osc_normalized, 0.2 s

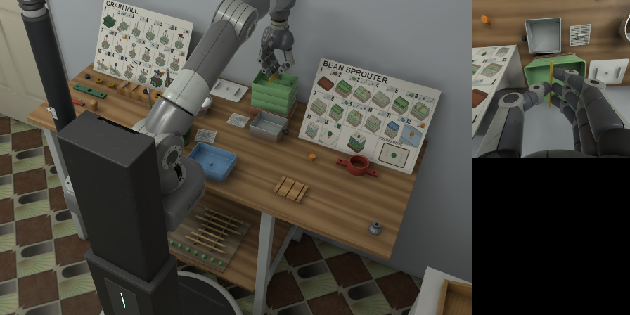R 757 -23 210, -1 -4 -100, 7 100 -4, 0, tips 0 -12 175, 30 10 178, 0 10 178, -30 9 178. Base. Camera -669 -621 1282, 63 33 -70, 48 -87 2

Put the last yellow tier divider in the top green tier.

[0.079, 0.056, -0.093, -0.009, 0.003, 0.189, 1.00, 0.000, 0.000, 0.000, 0.000, 0.000, 0.000, 0.000, 0.000, 0.000, 0.000, 0.000, 0.000, 0.000, 0.000, 0.000]
